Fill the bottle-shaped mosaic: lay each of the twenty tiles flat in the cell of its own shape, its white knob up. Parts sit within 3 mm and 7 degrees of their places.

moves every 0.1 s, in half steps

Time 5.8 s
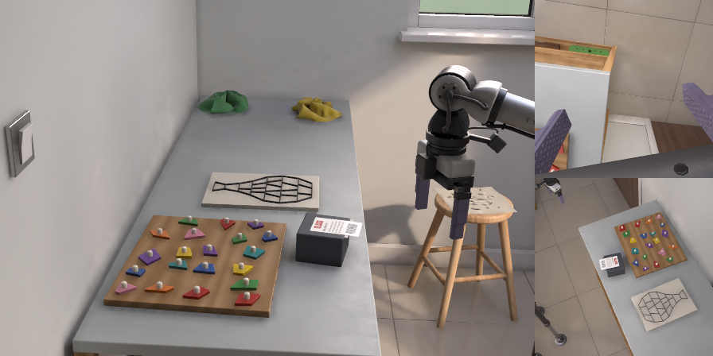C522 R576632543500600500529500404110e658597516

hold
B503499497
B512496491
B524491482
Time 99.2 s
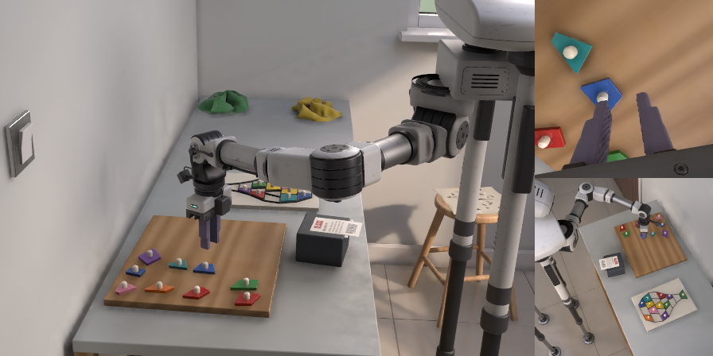C522 R471691630500600500553499585026e534619567

R488500466498512499500
R494502485
hold
hold
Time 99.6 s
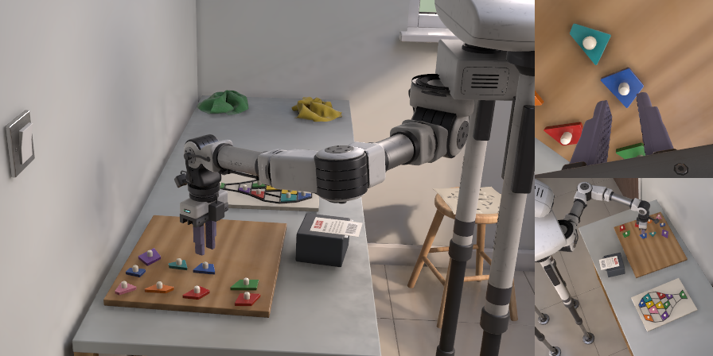C522 R469691625501600500557500582026e535619566

hold
hold
R500514500
R500528500
R499534502
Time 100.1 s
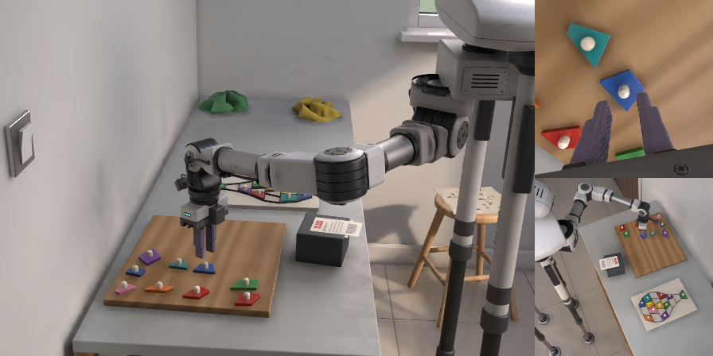C522 R469694625501600500557500582026e535620566

R500532500
R501528498
R500522500
R500516500
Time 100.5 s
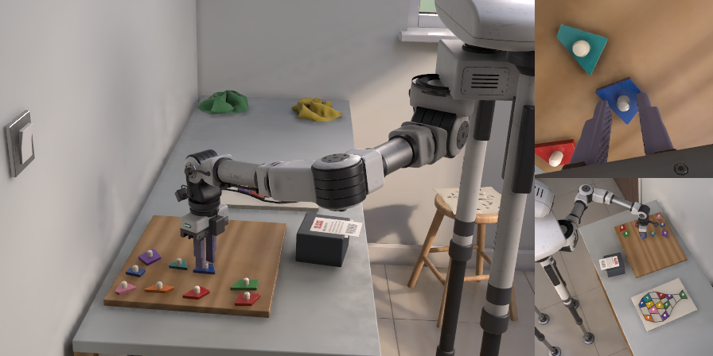C522 R469700625501600500557500582026e534623566

R500510500500500500480
hold
hold
hold
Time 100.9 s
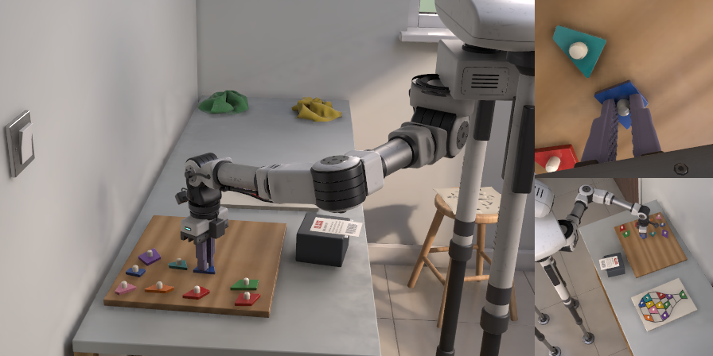C522 R469701625501600500557500582012e534624566

hold
hold
R500498500
R500488500
R500478500
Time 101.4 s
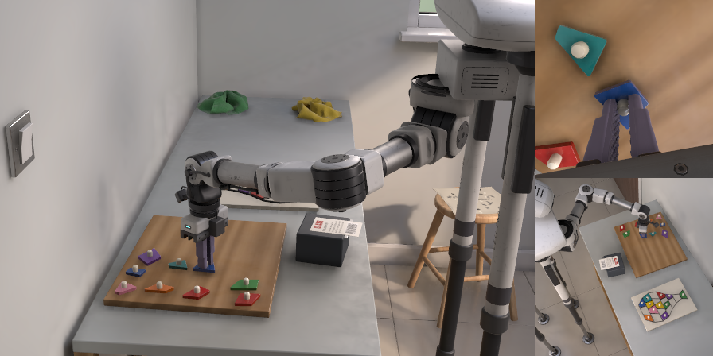C522 R469700625501600500557500582011e534623566

R501470504500498500500
R502466511500496500500
R503466533500488500500
R504472556500478500500
